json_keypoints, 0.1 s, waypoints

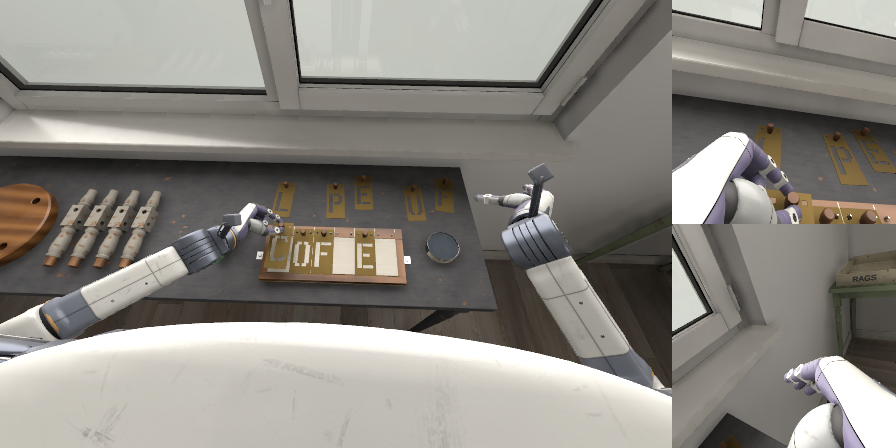R 498 -350 957, 74 20 -64, 26 -97 0, 96, tips 15 -12 123, 21 106 124, 4 106 125, -13 107 122, -28 104 102. L 450 180 838, 20 -70 -69, -95 -30 2, 4, tips 15 -32 124, 16 -56 126, 6 -45 63, -10 -43 56, -22 -42 51. Base. Head 4 60. Camera 116 5 1439, 50 4 -87, 7 -100 0
{"right": {"points": [408.8, -374.1, 1034.1, 482.6, -294.1, 957.2, 513.0, -406.0, 957.5], "thumb": [15.0, -12.1, 123.1], "index": [21.1, 105.7, 124.2], "middle": [4.0, 106.3, 125.3], "ring": [-12.5, 106.7, 121.6], "little": [-28.1, 104.4, 102.2]}, "left": {"points": [425.3, 263.5, 920.7, 438.4, 176.3, 838.5, 461.0, 183.4, 837.9], "thumb": [15.0, -31.7, 124.0], "index": [16.0, -56.0, 125.5], "middle": [6.3, -44.9, 62.6], "ring": [-10.1, -42.7, 55.9], "little": [-21.8, -41.7, 50.7]}, "base": [0.0, 0.0, 0.000], "head": [0.071, 1.048]}

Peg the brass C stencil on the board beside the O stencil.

{"right": {"points": [410.0, -374.1, 1033.9, 483.8, -294.2, 956.9, 514.2, -406.1, 957.2], "thumb": [14.9, -12.0, 123.1], "ring": [-12.6, 106.7, 121.6]}, "left": {"points": [424.1, 265.7, 910.1, 438.9, 179.1, 827.8, 458.0, 185.2, 827.3], "thumb": [17.5, -44.7, 120.0], "index": [18.1, -43.9, 120.5], "middle": [6.3, -44.8, 63.2], "ring": [-10.3, -43.0, 55.8], "little": [-21.3, -41.3, 51.2]}, "base": [0.0, 0.1, 0.000], "head": [0.074, 1.047]}
